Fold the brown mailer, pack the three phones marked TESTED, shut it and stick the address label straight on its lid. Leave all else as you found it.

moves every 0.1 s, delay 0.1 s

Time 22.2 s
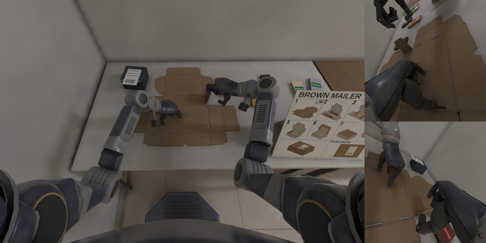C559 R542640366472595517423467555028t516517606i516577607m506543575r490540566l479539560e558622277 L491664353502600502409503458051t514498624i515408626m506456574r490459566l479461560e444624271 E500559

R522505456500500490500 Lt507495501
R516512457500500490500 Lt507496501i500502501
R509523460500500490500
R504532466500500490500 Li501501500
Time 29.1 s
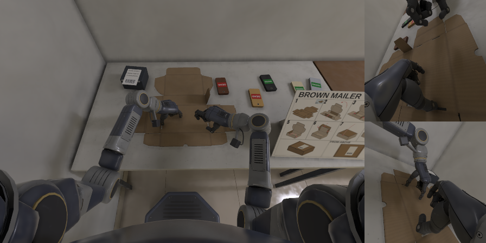C559 R527647338456588516428455553028t516517606i516577607m506543575r490540566l479539560e556629245 L491664353502600502410502457055t515501625i515405625m506456574r490459566l479461560e443624271 E500559

R517465500
R510479500
R502493499 Lt502502499
hold
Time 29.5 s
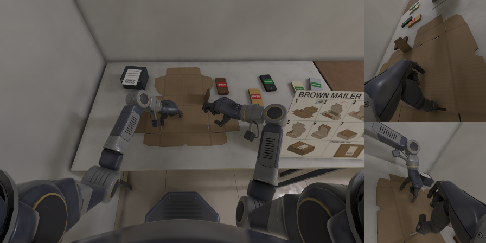C559 R533635338456588516428455553028t516517606i516577607m506543575r490540566l479539560e556629251 L491664353501600502410502457056t515502624i515405625m506456574r490459566l479461560e443624271 E500559

Li502505502
R502501500500500499500 Lt502502500
R512501500500500495500
R524501500500501490500
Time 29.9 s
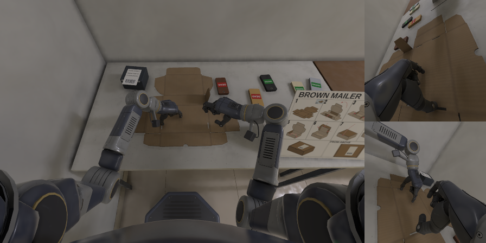C559 R534635338457589516428456553028t516517606i516577607m506543575r490540566l479539560e557629251 L492664353502600502410503457055t515501624i515405626m506456574r490459566l479461560e443624271 E500559

R531502500501501487500
R534505500501501485500 Li502505500
R531515500500501484500
R524524500500501484500
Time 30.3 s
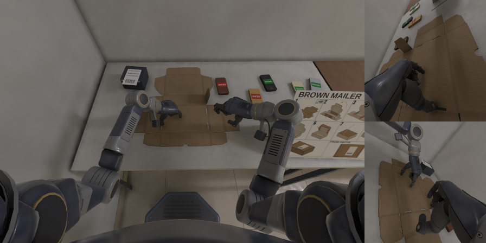C559 R548637338476596517421471554028t516517606i516577607m506543575r490540566l479539560e557628255 L491664353502600502410503457056t515502624i515405625m506456574r490459566l479461560e443624271 E500559

R513532499501501483500 Lt502501501
R504536499501501484500
R500537499501501488500
R499536499500500493500
